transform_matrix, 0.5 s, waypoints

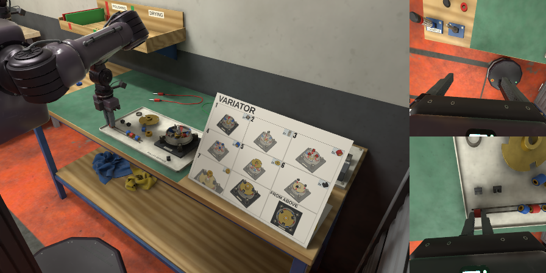R 436 33 31, 0 0 -100, -11 -99 1, 14. L 360 453 280, 0 0 -100, 0 -100 0, 110. Base. Camera -254 -843 661, 71 43 -56, 52 -86 0
right matrix: 0.994 -0.111 -0.004 0.436 -0.111 -0.994 -0.005 0.033 -0.004 0.005 -1.000 0.031; gripper: 0.014
left matrix: 1.000 0.000 -0.003 0.360 0.000 -1.000 -0.002 0.453 -0.003 0.002 -1.000 0.280; gripper: 0.110
base: 0.000 0.000 0.000

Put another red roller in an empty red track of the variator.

right matrix: 0.995 -0.103 -0.005 0.437 -0.103 -0.995 -0.006 0.029 -0.005 0.007 -1.000 0.051; gripper: 0.000
